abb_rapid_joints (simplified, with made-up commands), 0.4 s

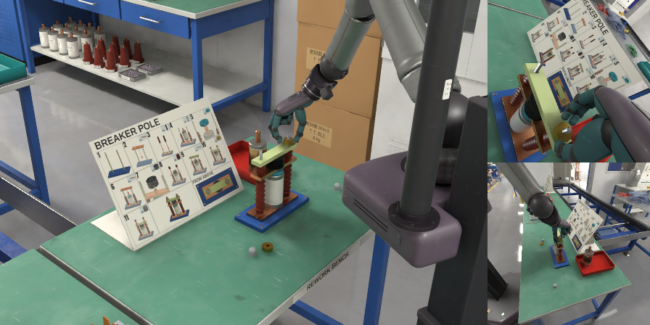R joints 2 51 -7 91 -115 -45 58, 582 49 1011, 1 0 -100, 43 90 0, 30, tips 16 24 125, 23 70 125, 6 70 125, -10 40 66, -21 39 59. Torso joints 858. Camera -733 795 1756, 80 -37 -48, -42 -91 1
MoveAbsJ [2.4,51.0,-6.6,91.3,-114.9,-44.8,58.2], v10, fine, tool0;
g_MoveTo 30.5;
Set_thumb [15.5,24.1,124.5];
Set_index [23.4,69.7,125.1];
Set_middle [6.2,69.6,125.2];
Set_ring [-9.8,40.4,66.3];
Set_little [-21.0,39.4,59.2];
Set_torso [857.8];

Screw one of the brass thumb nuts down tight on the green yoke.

MoveAbsJ [2.3,52.6,-7.3,88.2,-119.0,-49.2,57.1], v40, fine, tool0;
g_MoveTo 27.1;
Set_thumb [14.6,23.2,124.5];
Set_index [23.5,66.2,125.1];
Set_middle [6.2,63.8,125.2];
Set_ring [-9.8,40.5,66.4];
Set_little [-20.8,39.4,59.3];
